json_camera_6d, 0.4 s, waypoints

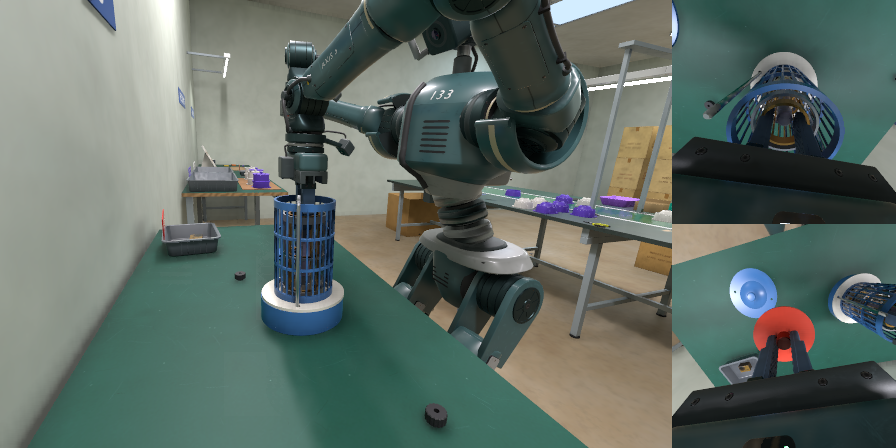R -89 -180 784, -4 97 24, 35 24 -91, 18. L -57 -6 584, -4 97 24, 34 23 -91, 28. Base. Camera 320, 4 -97 -24
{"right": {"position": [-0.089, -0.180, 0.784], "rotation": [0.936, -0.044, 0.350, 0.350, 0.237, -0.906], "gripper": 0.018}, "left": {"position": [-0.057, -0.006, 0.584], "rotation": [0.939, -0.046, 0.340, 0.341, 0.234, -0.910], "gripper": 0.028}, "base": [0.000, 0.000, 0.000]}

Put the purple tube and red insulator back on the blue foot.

{"right": {"position": [-0.089, -0.180, 0.784], "rotation": [0.936, -0.045, 0.350, 0.350, 0.237, -0.906], "gripper": 0.000}, "left": {"position": [-0.055, -0.040, 0.576], "rotation": [0.939, -0.045, 0.341, 0.341, 0.232, -0.911], "gripper": 0.024}, "base": [0.000, 0.000, 0.000]}
